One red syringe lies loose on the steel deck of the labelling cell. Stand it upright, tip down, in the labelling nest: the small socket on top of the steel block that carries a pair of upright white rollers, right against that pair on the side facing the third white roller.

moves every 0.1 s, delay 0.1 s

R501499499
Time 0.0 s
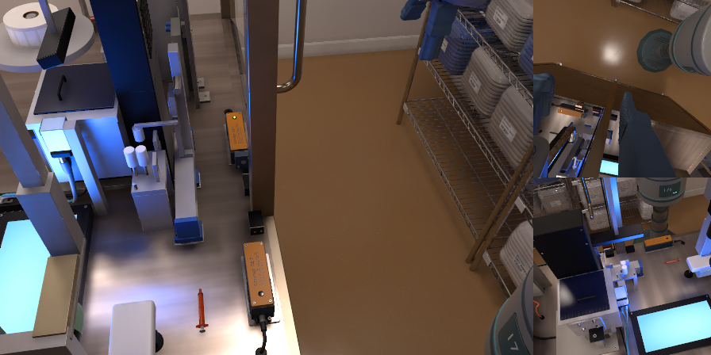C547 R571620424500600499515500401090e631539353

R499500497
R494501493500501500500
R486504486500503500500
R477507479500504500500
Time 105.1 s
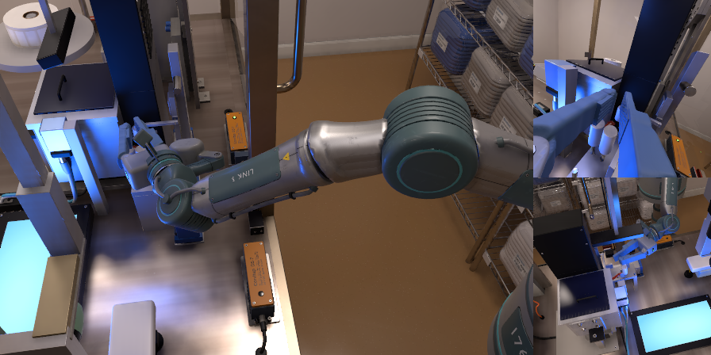C547 R437655421448514584585503553017e553598351

R501495509485494488514
R500495507485494488500
R501495508484494488505
R501493508484494488500
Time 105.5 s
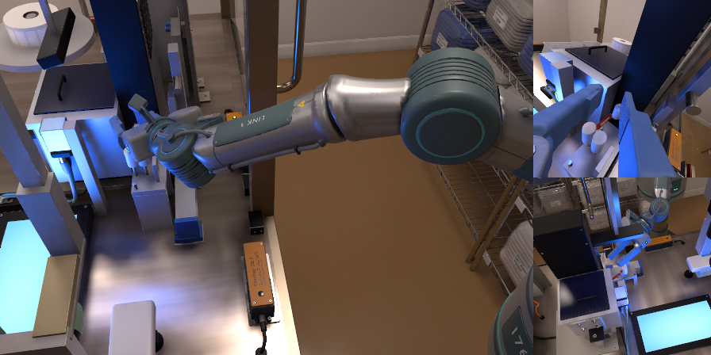C547 R437654425446540574581500559035e557590356

R501493508486494489500
R501495504491496493500
R501498500496498497500
hold
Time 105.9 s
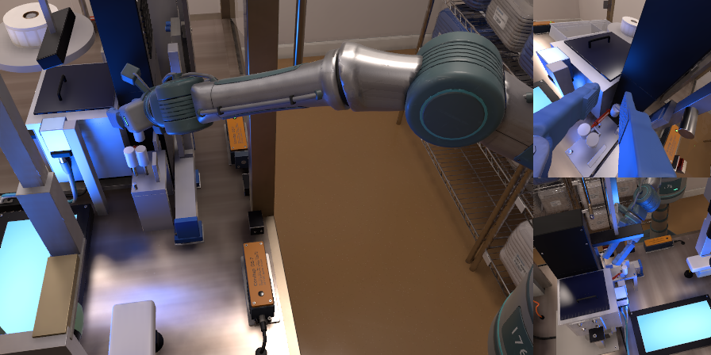C547 R436652427447556564577500563036e559590360

hold
R503498499
hold
R503499498499501501500
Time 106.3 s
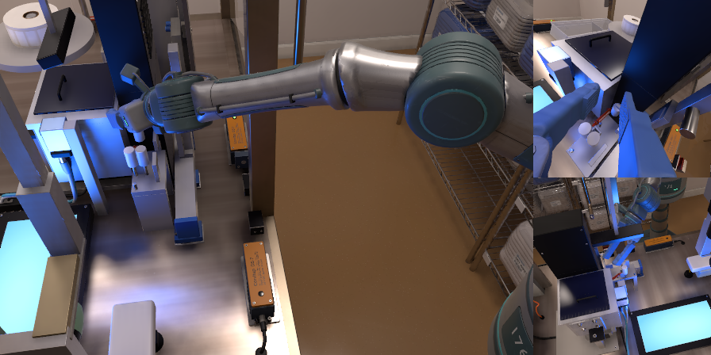C547 R436652427447556564577500564036e559589360

R503499497497502501500
R504500496494504502500
R506502494490506504500
R508504493487508505500
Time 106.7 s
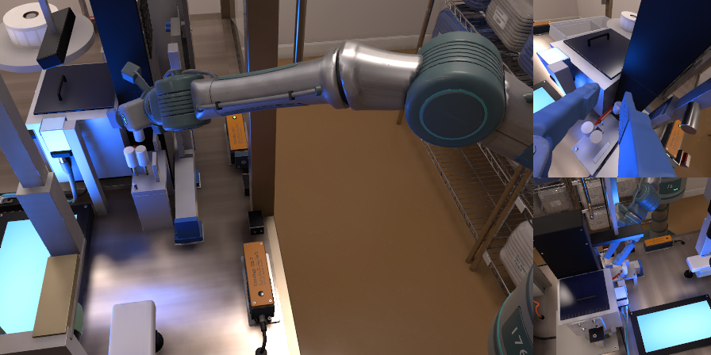C547 R437653426449559562580508559036e559589360

R508503493486509506500
R508504492485510506500
R508505492485510506500
R508505492485510505500
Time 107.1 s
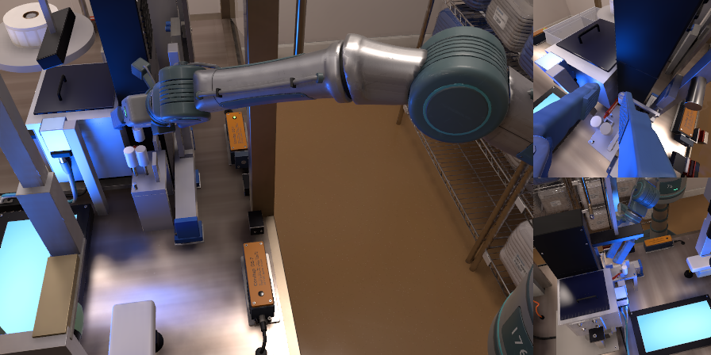C547 R440656423451567556586525544036e560588360

R508505492485509505500
R508505492485509506500
R508506492485510506500
R507507492486509505500
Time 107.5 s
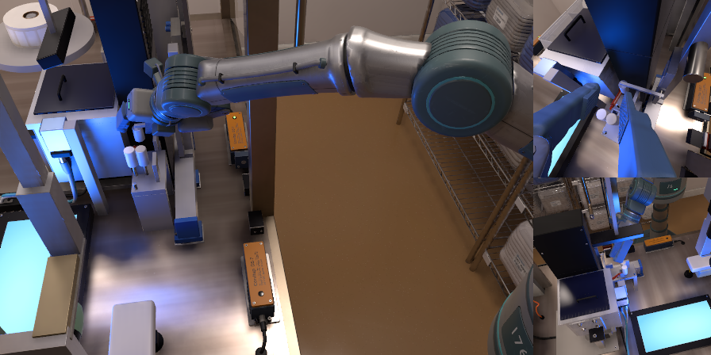C547 R442658420453574547588540525036e561586362

R507507492486509505500
R506506493488507504500
R505503495491505503500
R504502496495503502500
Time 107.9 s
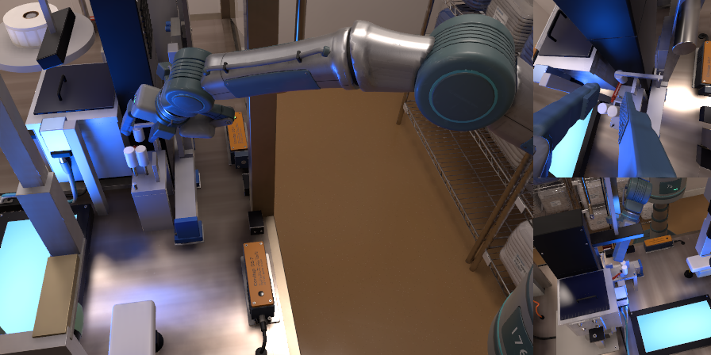C547 R444661418453579539588548509036e562585363

hold
hold
hold
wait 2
R502497499
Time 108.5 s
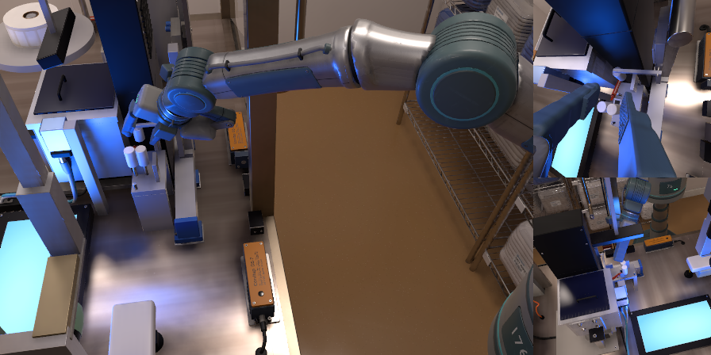C547 R444662418453579538587548507036e562585363

hold
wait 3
R501499500
R500500501
R499501502
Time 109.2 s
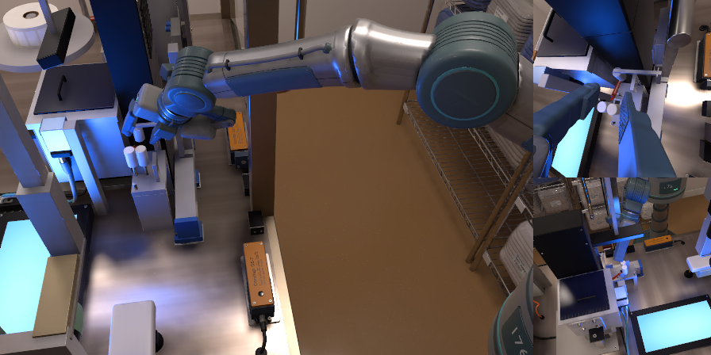C547 R444662418453579538587548507036e562585363

R498501503500500500496
R499502503
R499502502500500500493
R500503502
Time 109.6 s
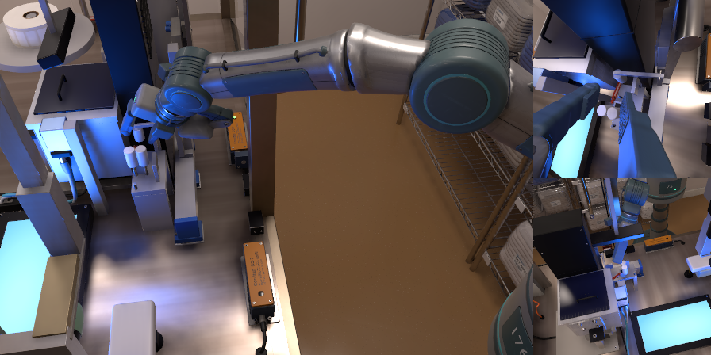C547 R443663419453580538587548507029e561588364

R500503501
R501503501
R501503501
R501503500499498500500
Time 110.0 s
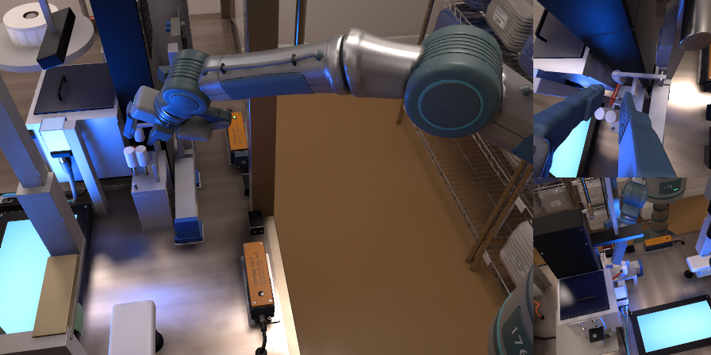C547 R442665420453580538587548507029e560590365

R501503500499496499497
R502502499498494499497
R502502498498494499500
R501501498497494499500
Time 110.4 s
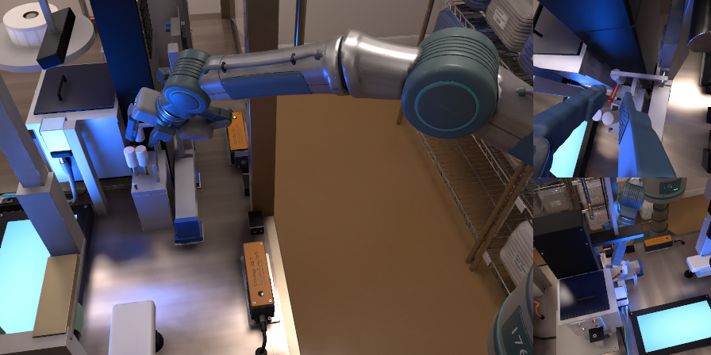C547 R442667421452581534587547511026e560591367

R501501498497494499500
R501501499497494498500
R502501499498495498500
R501501499498495499500
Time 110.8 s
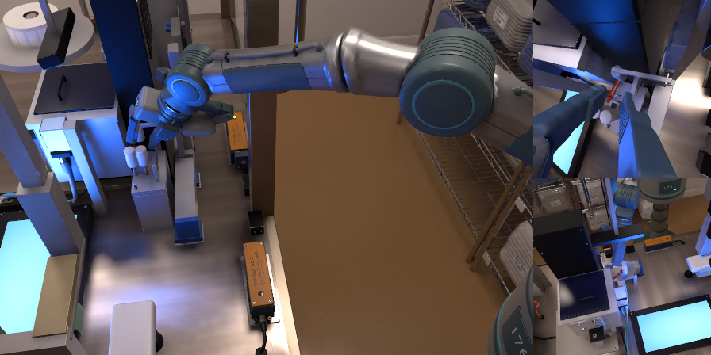C547 R442668420452583527587546517026e560594369

R501501498498496499500
R502500498499497500500
R502499498500499500500
hold
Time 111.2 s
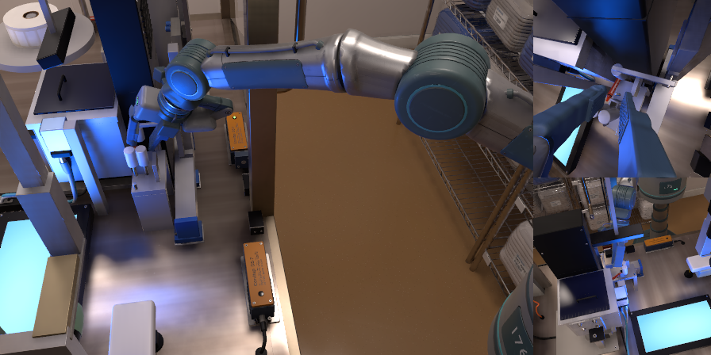C547 R441669420451584523587545520026e560595370

hold
hold
hold
R502499499
R501500499
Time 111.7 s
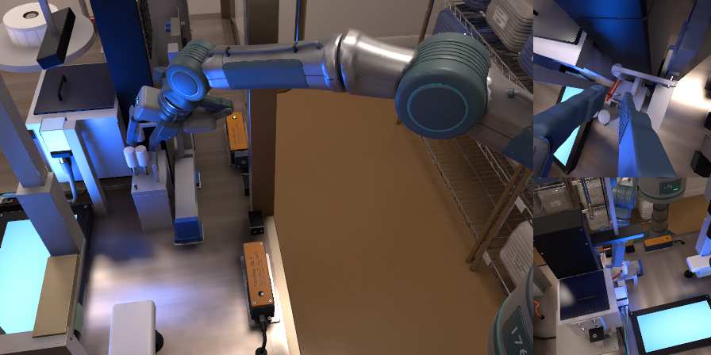C547 R441669420451584523587545520026e560595370

R501501499
R500501499
R500501499
R500502499
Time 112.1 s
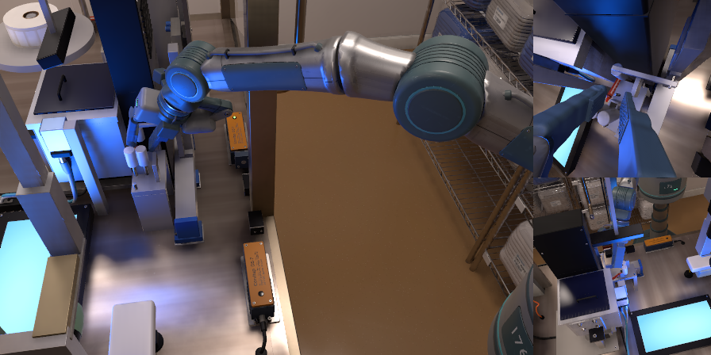C547 R441670420451584523587545520026e559597370

R500503499
R499503500
R499503500
R500502500
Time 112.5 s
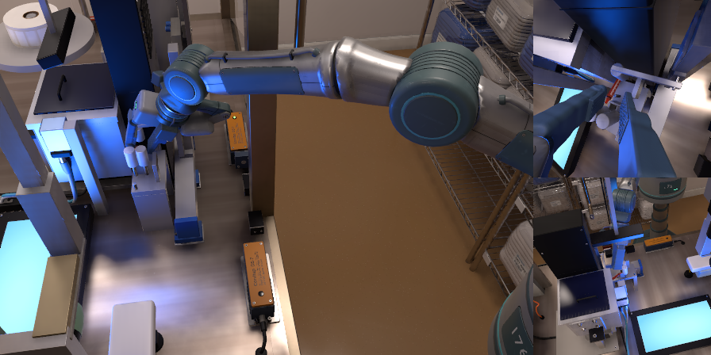C547 R440672421451584523587545520026e558600370

R501501500
R500501500
R500502500
R500503499
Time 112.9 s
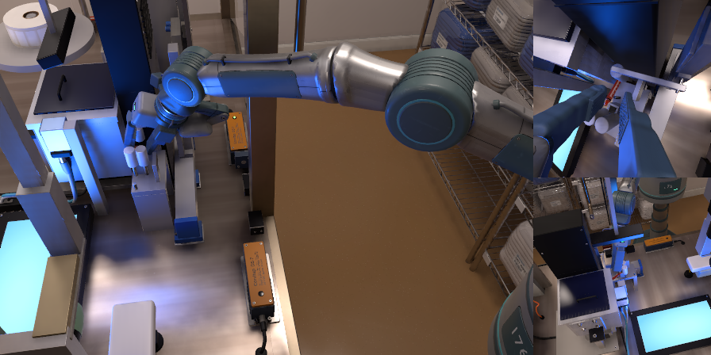C547 R439674421451584523587545520026e558603371

R500501500500500501500
R500502500
R500502500
R500503499
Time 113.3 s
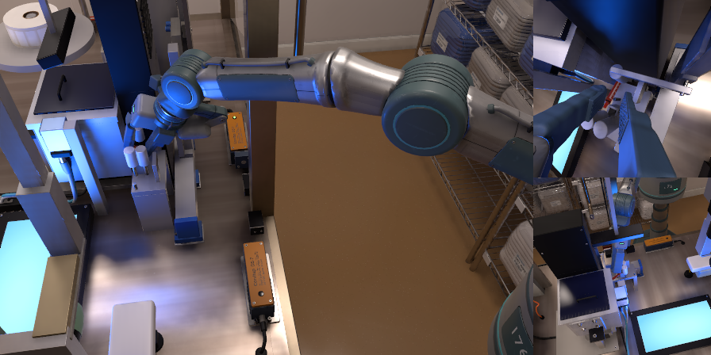C547 R438675422451584523587545520026e557605371

R500501499
R500502500
R500502500
R501503500
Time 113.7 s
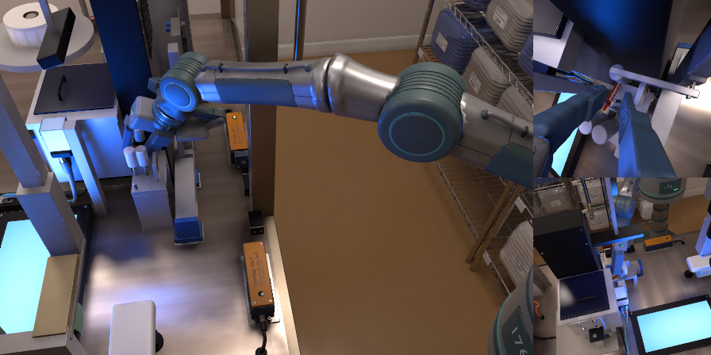C547 R437677422451584523587545520026e556609371

R501500499
hold
hold
hold
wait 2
